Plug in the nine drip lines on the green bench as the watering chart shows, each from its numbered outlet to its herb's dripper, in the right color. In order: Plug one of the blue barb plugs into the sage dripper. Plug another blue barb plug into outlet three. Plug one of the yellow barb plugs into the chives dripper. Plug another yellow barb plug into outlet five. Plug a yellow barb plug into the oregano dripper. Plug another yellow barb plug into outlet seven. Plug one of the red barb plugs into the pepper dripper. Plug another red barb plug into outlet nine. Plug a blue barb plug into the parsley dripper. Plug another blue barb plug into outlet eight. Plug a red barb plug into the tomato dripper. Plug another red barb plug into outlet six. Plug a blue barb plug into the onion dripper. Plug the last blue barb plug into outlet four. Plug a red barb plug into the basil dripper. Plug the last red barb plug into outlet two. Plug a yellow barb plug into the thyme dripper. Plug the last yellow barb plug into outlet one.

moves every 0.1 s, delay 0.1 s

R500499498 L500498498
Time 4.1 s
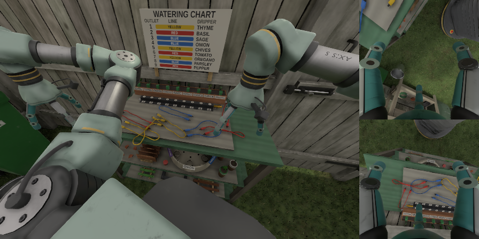C543 R553575329500600500414500551142t500418647i571541647m429541647e603527281 L396577339500600500586500449142t500582647i571459647m429459647e460537355 E530543

R500496498 L500496498
R500490498e499492501 L500490498e502493500
R500481498e499483501 L501481499e502484500
R500471498e498473501 L501470499e502475500
R500465498e498469501 L501465499e502470500
R501464498e498467501 L500463498e502468500
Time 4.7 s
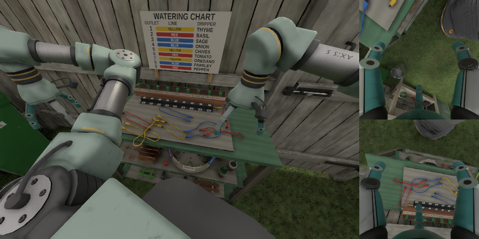C543 R553574328500600500414500551142t500418647i571541647m429541647e603526280 L396576339500600500586500449142t500582647i571459647m429459647e460536354 E530543

R501465499e498468501 L500465498e502469500
R501468499e499470501 L500468498e502471500
R500471499e499472501 L501471498e502474501
R500477498e500477502 L501476499e502480502
R500485498 Le503489502
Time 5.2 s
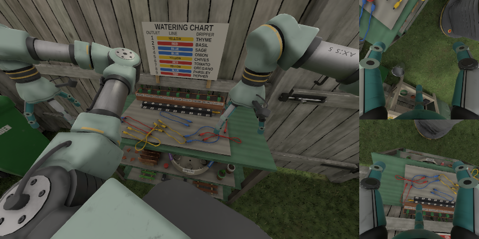C543 R553573329500600500414500551142t500418647i571541647m429541647e603525280 L396575339500600500586500449142t500582647i571459647m429459647e460535354 E530543

hold
L500497498
hold
hold
hold
B501501501
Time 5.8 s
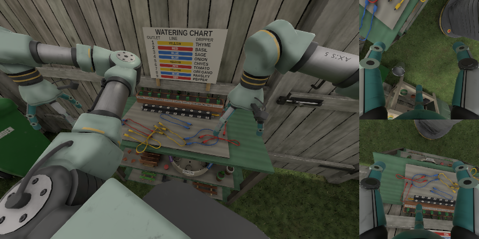C543 R553575329500600500414500551142t500418647i571541647m429541647e603527281 L396577339500600500586500449142t500582647i571459647m429459647e460537354 E530543

B504506505
B509515511
B516526519
B522537527
B527546534
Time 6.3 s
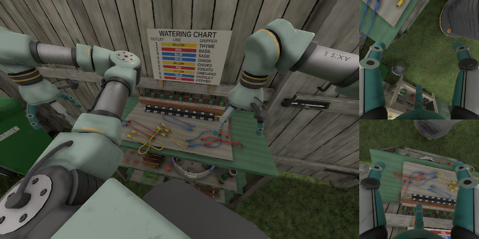C543 R552575330499600500414499551142t500418647i571541647m429541647e601527284 L395576339500600500586500449142t500582647i571459647m429459647e459537357 E530543

B530553538
B533557542
B534559544
B534559544
B533558542
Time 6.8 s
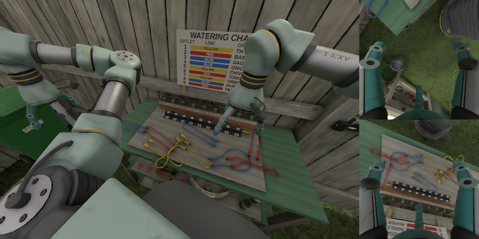C543 R552575329500600499414500551142t500418647i571541647m429541647e603527280 L396577339500600499586500449142t500582647i571459647m429459647e460537354 E530543

B531554539
B527547535
B523539529
B518530522
B512519515
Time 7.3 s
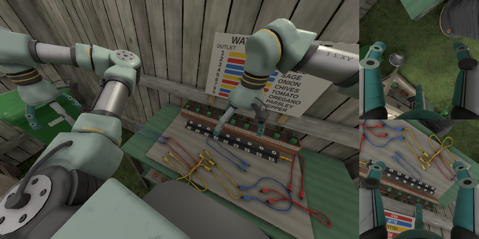C544 R553575328500600499414501551142t500418647i571541647m429541647e605527278 L396577338500600499586499449142t500582647i571459647m429459647e461536352 E530543

B505508507
hold
hold
hold
hold
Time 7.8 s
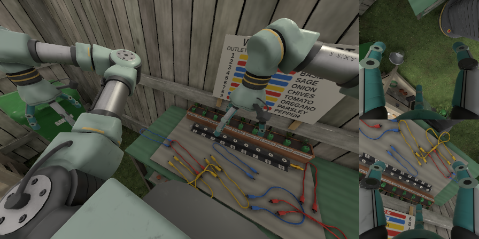C543 R553574328500600500414500551142t500418647i571541647m429541647e604527280 L396576338500600500586500449142t500582647i571459647m429459647e461536355 E530543

hold
hold
hold
hold
hold
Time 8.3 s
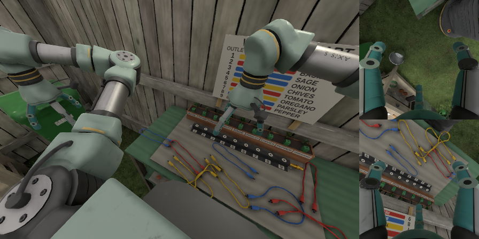C543 R553575328500600499414500551142t500418647i571541647m429541647e604527280 L396577338500600499586499449142t500582647i571459647m429459647e461537354 E530543

hold
hold
hold
E491503
E467510
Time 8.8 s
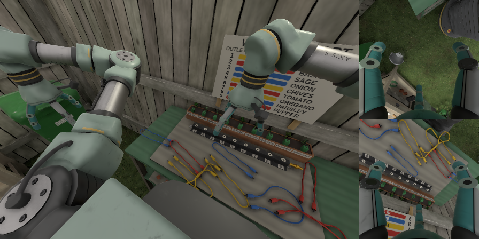C543 R553575329500600500414500551142t500418647i571541647m429541647e603527281 L396577339500600500586500449142t500582647i571459647m429459647e460537355 E530543

E435520
E407529
E397532
E409528
E439519
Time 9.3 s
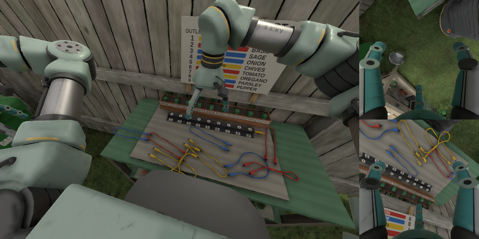C549 R521573340500600500402500522142t500418647i571541647m429541647e584525311 L369575301500600500598500478142t500582647i571459647m429459647e425535336 E512549

hold
hold
hold
hold
hold
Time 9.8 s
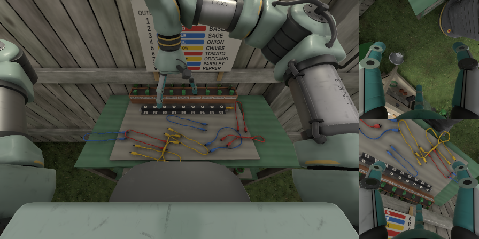C553 R498572342500600500400500501142t500418647i571541647m429541647e566524327 L358574272500600500600500499142t500582647i571459647m429459647e405534318 E500553

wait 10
R503500499501491500500t500504500i497498500m503498500 L509490497492498502500t500496500i496502500m504502500
R504502499501482500500t500512500i490494500m510494500 L516482495483495503500t500488500i489506500m511506500
R507505500501469500500i490494500m510494500 L527471492471491504500t500488500m510506500
R509508502501461499500t500510500i491495500m509495500 L534463490463488504500t500490500i491506500m509506500
R511511503501455499500t500507499i491495499m509495499 L539459490457485504500t500493500i491506500m509506500
R512513503501452498500t500506500i491495500m509495500 L541457490455484502500t500495500i490506500m510506500
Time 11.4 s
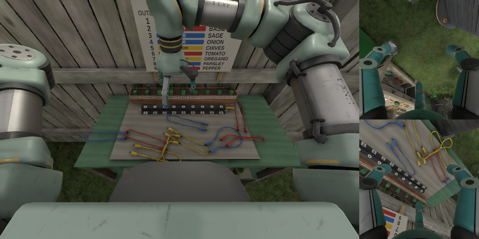C553 R500574343500600501403501476123t500430647i560535647m440535647e568524326 L364568270498597477600504506123t500569647i560465647m440465647e413541323 E500553

R512515503501451498500t500505500i491495500m509495500 L541457490454482500500t500495500i490505500m510505500
R512516502500451498500t500506500i490494500m510494500 L542457490455480498500t500494500i490505500m510505500
R513516503500451498500t500507500i490494500m510494500 L543457491456477496500t500493500i490506500m510505500
R514517503499451498500t500508500i490494500m510494500 L545457493458475495500t500492500i490506500m510506500
R516518504499451498500t500508500i490494497m510494497 L547457496460472493500t500492500i490506500m510506500e506524499
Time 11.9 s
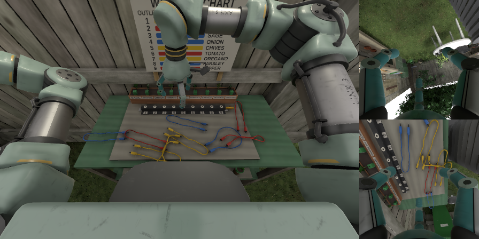C553 R504580344502600502436503423095t500440647i546527647m454527647e571524326 L379551264509568427596514524095t500560647i546473647m454473647e421558326 E500553

R516519504499451498500t500508500i490494493m510494493 L548457499462469492500t500491500i490506500m510506500
R516519504498450498500t500508500i490494490m510494490 L549458502465466491500t500491500i490506500m510506500
R516520504498450498500t500508500i489494489m511494489 L551458505469463491500t500491500i489506500m511506500
R516520504498450498500t500512494i490494492m510494492 L553459508473460491500t500489500i489506500m511506500
R516521504498451499500t500512490i490495495m510495495 L554459512478457492500t500488500i489506500m511506500
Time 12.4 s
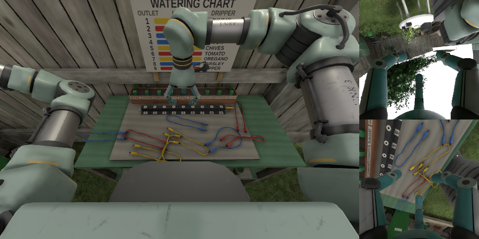C553 R509587346504600502496502400062t500452647i530517637m470517637e575525325 L398534263546524415582524551064t500547647i531482647m469482647e421567325 E500553

R517521505497451499500t500511488i492495498m508495498 L556461517484454494500t500487500i489506500m511507500
R517521505497451499500t500512491 L557462523490452498500t500487500i495503500m505503500e469496487
R517522505496451499500t500509495i496497500m504497500 L557465529498452503500t500487499i495503499m505503499e459492481
R517522505496451499500t500508498i497498500m503498500 L555468534506453508500t500493499e446493471
R518523505496451499500t500505499 L550473540514457514500t500491497i486508494m514508494e439489464
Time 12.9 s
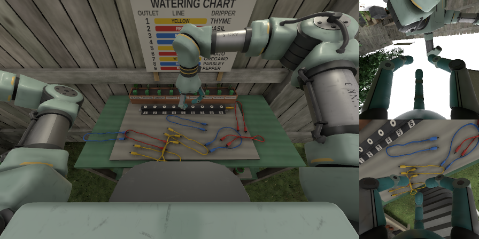C553 R515596349505600500557498418033t500471633i520511632m480511632e579527325 L420519272587505452544534583032t500528647i519489647m481489647e411567321 E500553

R517523505496451499500t500505500 L545479544520461520500t500497500i499501500m501501500
R517523505496451499500t500506500i499500500m501500500 L536487547525470526500t500497501e437474453
R518524505495451500500t500505499i496498498m504498498 L527494547527479530500t500500501i504498502m496498502e440470450
R518524505495451500500t500503500i499500500m501500500 L516502546529489532500t500490496i488507494m512507494
R518525506494451500500 L508509544529497533500t500499500i502499500m499499500
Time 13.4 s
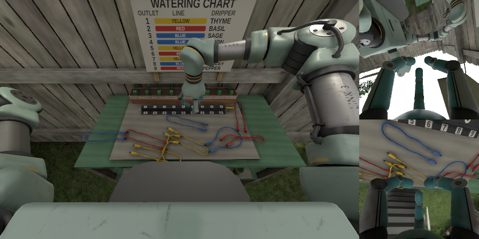C553 R521605351507600498595493469023t500479633i517510632m483510632e581530326 L437512290594533501494515599022t500521646i516491646m484491646e388558307 E500553

R518525506494451500500i502501501m498501501 L499514541529505533500i503498501m497498501
R517525506494450500500 L493518538528511532500
R518526505494450500500 L487523534527517531500
R517526505494451500500 L483526531526521530500
R517527505493451500500 L480531528525525528500
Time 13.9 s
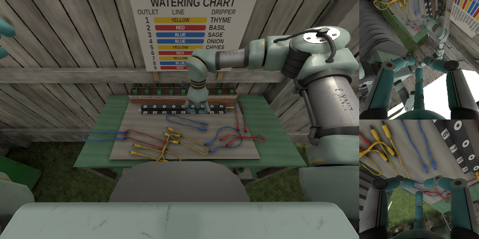C553 R528614353509599495594493533023t500481633i517510632m483510632e582534326 L436517307574566516501475597022t500520646i516491646m484491646e374545291 E500553

R517528505493451500500 L478534526525528526500
R517529505492451501500 L476539524525532524500
R516530505492452501500 L475542522525534523500
R515532504493459501500 L476546519525536522500
R513533504494468500500 L478549516525538520500
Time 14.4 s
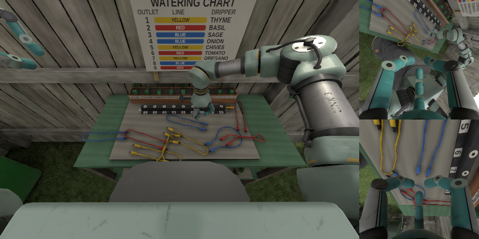C553 R534625356513599492556500583023t500481633i517510632m483510632e582538327 L427531317555582518546453576023t500520646i517490646m483490646e368542280 E500553

R514530502497479500500 L482552514526539518500
R514525500 L486554512526540515500
R512518498 L491556511527539513500
R510512497 L497557509528539512500
L503557508529537510500
